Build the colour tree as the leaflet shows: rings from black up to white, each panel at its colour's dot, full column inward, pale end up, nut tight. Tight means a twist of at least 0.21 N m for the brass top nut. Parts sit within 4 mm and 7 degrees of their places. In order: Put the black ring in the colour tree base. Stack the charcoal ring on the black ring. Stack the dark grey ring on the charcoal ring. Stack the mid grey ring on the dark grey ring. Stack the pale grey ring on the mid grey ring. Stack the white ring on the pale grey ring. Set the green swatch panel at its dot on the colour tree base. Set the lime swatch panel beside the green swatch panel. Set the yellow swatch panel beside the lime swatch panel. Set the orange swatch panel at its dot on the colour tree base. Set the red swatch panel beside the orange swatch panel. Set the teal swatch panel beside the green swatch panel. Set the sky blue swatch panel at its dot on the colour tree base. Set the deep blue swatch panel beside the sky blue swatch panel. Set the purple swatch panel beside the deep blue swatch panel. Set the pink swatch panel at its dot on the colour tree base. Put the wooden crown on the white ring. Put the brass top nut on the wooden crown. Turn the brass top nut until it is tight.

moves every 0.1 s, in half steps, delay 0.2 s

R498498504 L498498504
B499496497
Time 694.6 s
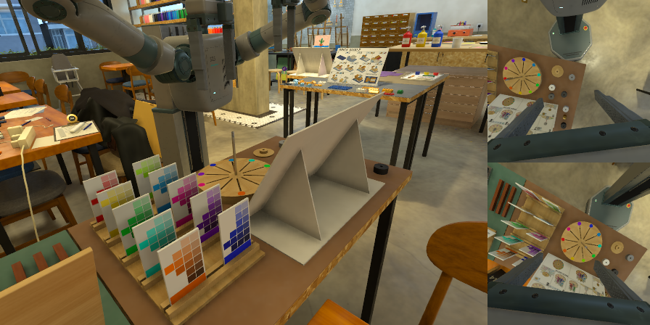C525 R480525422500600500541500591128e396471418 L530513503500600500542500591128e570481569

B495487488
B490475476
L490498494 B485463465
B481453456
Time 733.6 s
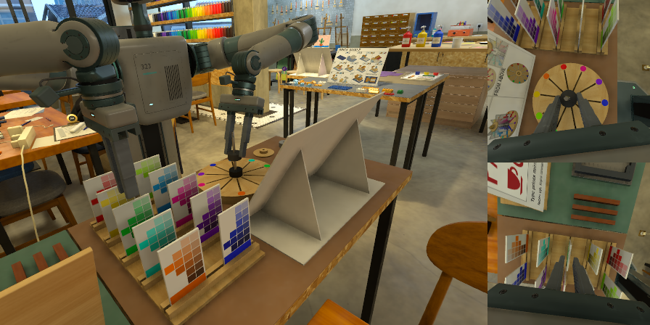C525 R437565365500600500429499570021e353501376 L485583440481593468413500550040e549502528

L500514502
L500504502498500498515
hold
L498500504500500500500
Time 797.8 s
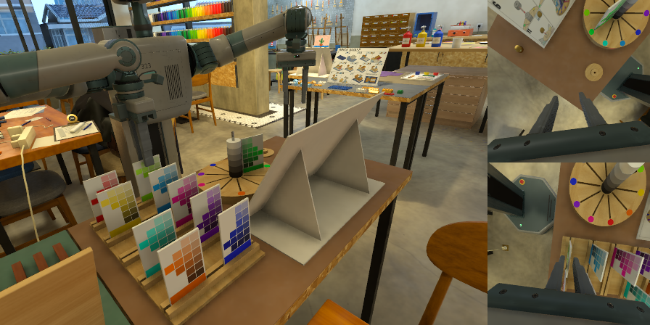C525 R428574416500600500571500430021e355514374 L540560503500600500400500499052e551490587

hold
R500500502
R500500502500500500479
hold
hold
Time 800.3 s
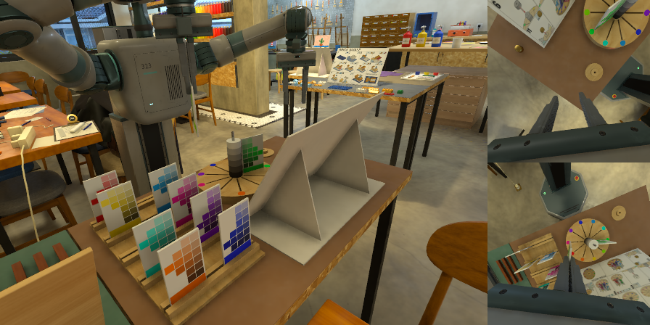C525 R465530428499600501594501535003e392483383 L540560503500600500400500499052e551490587

R641504542500380496500e620478571
R621508537500396496500e598486563
R597520529500416496500e585510550
R567550518500440496500e561534524
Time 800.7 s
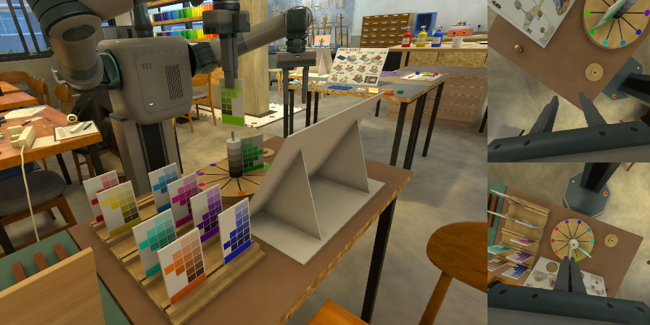C525 R490530435498600501548500588003e416482393 L540560503500600500400500499052e551490587

R540584509500462498500
R516618504
R500634502500492498500
R492636502
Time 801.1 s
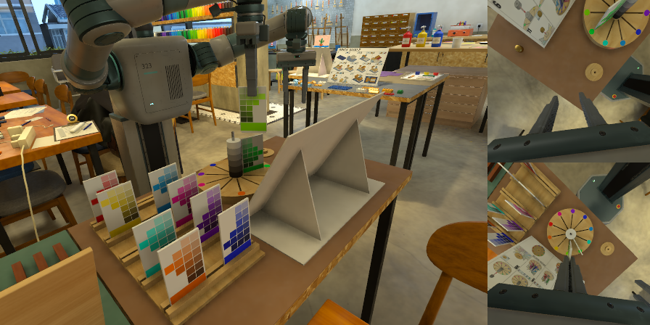C525 R501539438499600501516500599003e427485399 L540560503500600500400500499052e551490587

R488624502
R490600502
R492576500
R494548500
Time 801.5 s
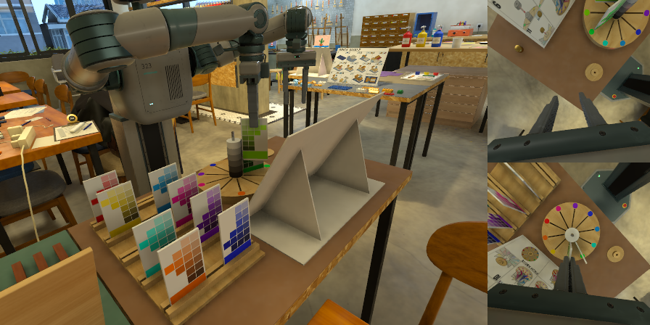C525 R501561438500600500514500599003e428498395 L540560503500600500400500499052e551490587

R496526500
hold
hold
hold
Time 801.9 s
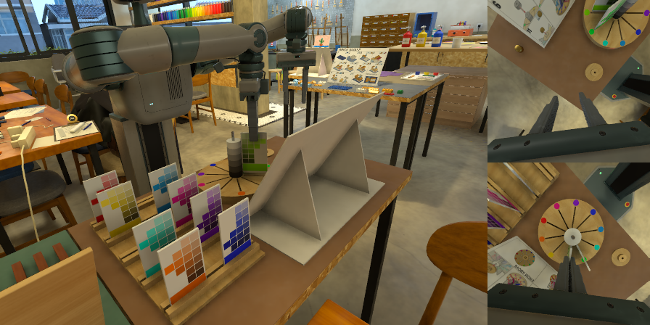C525 R500569438500600500514500599003e428504393 L540560503500600500400500499052e551490587

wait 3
R496498500
hold
hold
R496500498
R498502498
R498506500
R500508500e502500502
R498510500
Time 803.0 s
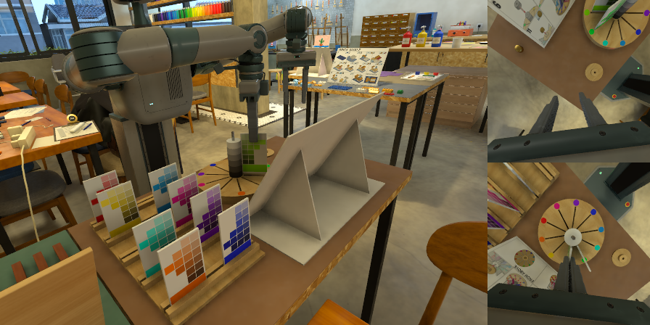C525 R500570438500600500514500599003e428504393 L540560503500600500400500499052e551490587

R498510500
R498510500
R496510500
R496512500
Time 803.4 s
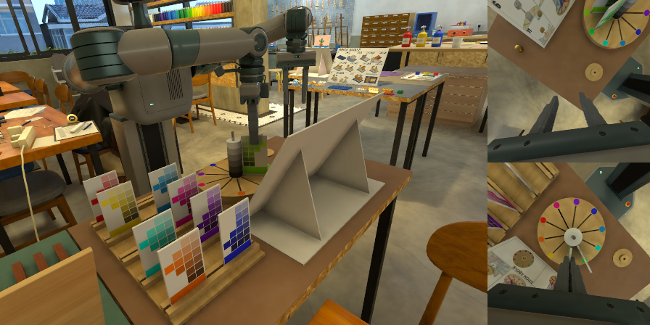C525 R500572438500600500514500599003e428504393 L540560503500600500400500499052e551490587

R496512500
R498512500
R498510500
R498508500
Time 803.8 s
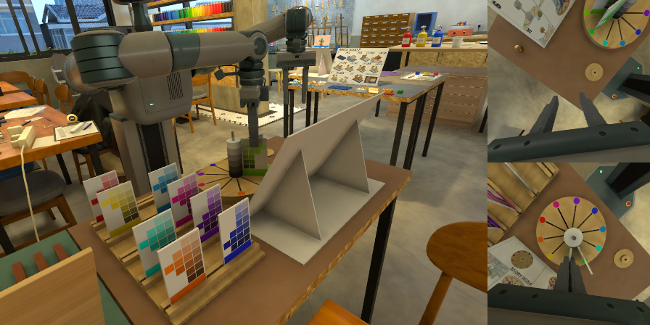C525 R500574438500600501514499599003e428506393 L540560503500600500400500499052e551490587

hold
hold
hold
R496500500500500500515
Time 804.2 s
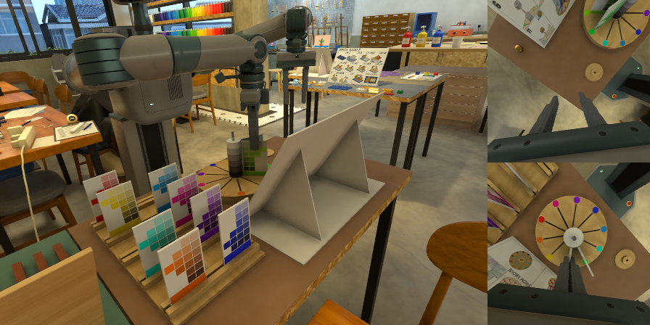C525 R500575438500600501514500599003e428507393 L540560503500600500400500499052e551490587

hold
hold
hold
R498492500
R498484500
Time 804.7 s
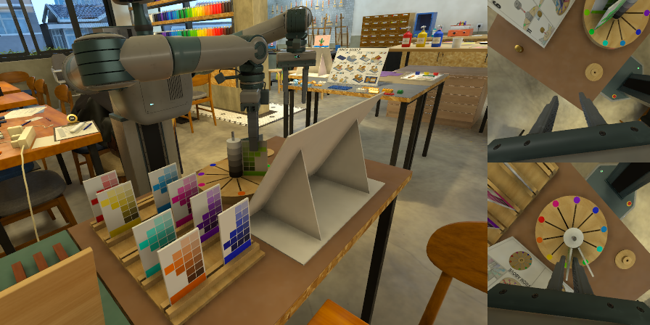C525 R500576438500600501514500599018e428507393 L540560503500600500400500499052e551490587

R496460498500502500500
R490430494500506500500
R474404483500520500500
R451390467500536500500
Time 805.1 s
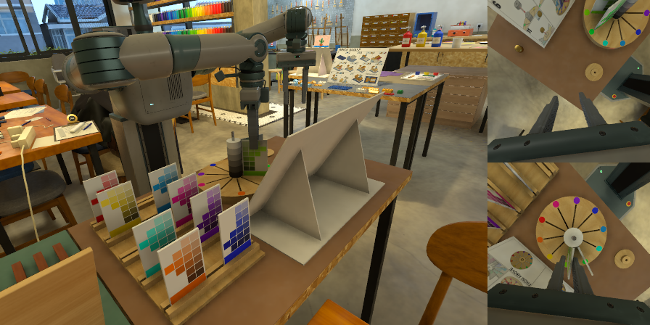C525 R500574438499600501514500599018e428506393 L540560503500600500400500499052e551490587

R422402446500560500500
R396430423500582500500e387452451
R375460407500598500503
R363482400500606500500
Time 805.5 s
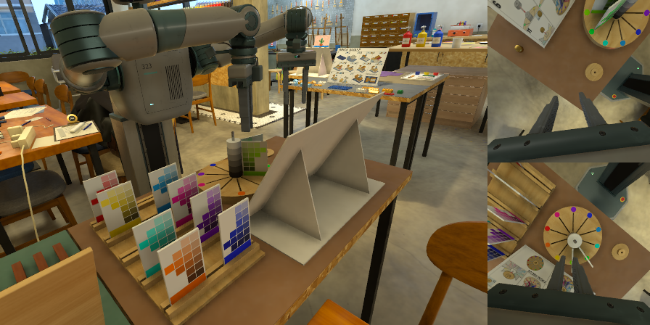C525 R494558434500600500532500595018e421496390 L540560503500600500400500499052e551490587

R357492398500612500500
R355498396500614502500e337498458
R355498396502614502500e333502469
R355500396502614502500e333508479
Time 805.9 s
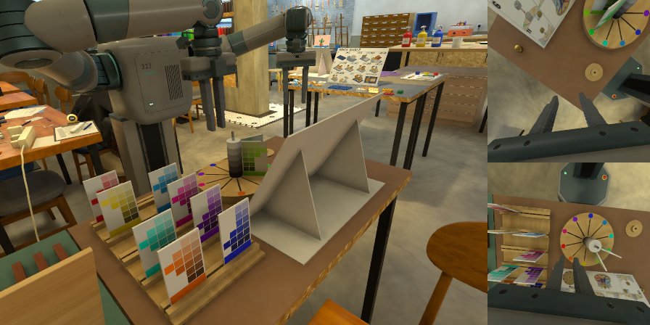C525 R473553418501600500578499562021e396492381 L540560503500600500400500499052e551490587

R355500396500614502500e336516489
R357500396500614502500e342520498
R363498402500608502500e352524506
R373498409500600500500e368528512
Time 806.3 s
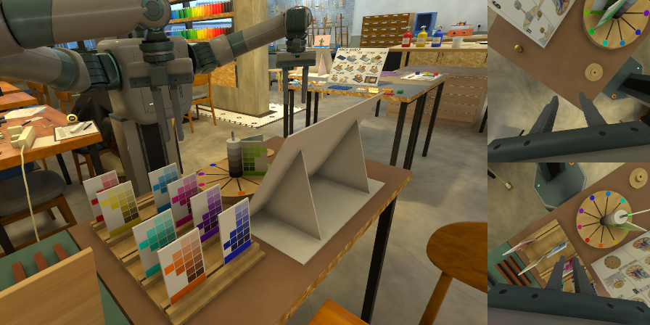C525 R450553401501600501600499502021e368493377 L540560503500600500400500499052e551490588

R392510423500584502500e392528513
R416528440498566502500
R445546462498544502500
R469560479498526502500
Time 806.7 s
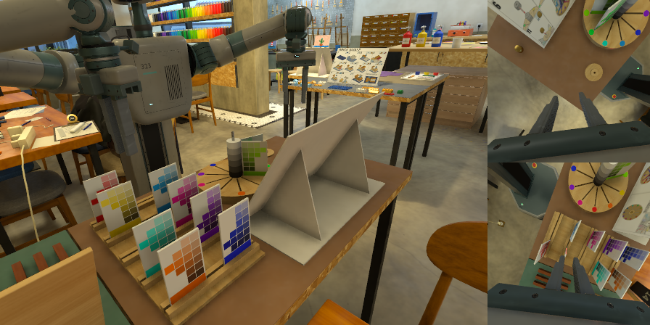C525 R429553385501600501584499446021e344498378 L540560503500600500400500499052e551490587

R486558490
R494542498
R496524500
R498510502
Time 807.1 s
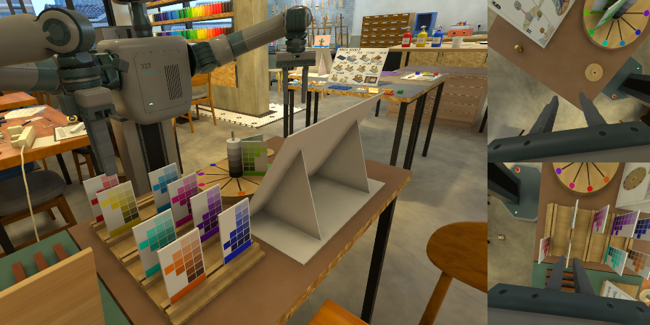C525 R422562380500600500572500430021e337503379 L540560503500600500400500499052e551490587

hold
hold
hold
hold
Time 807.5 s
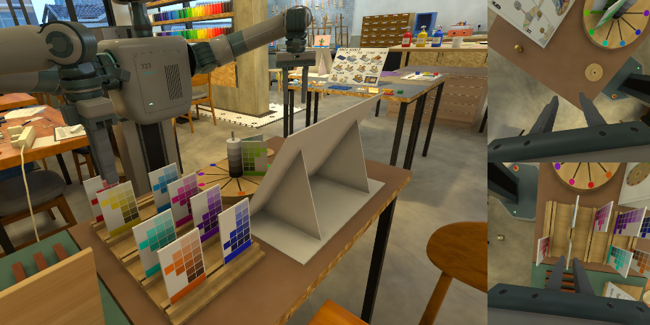C525 R422565380500600500571500430021e337504379 L540560503500600500400500499052e551490587

hold
hold
R500498504
hold
hold
R500498502
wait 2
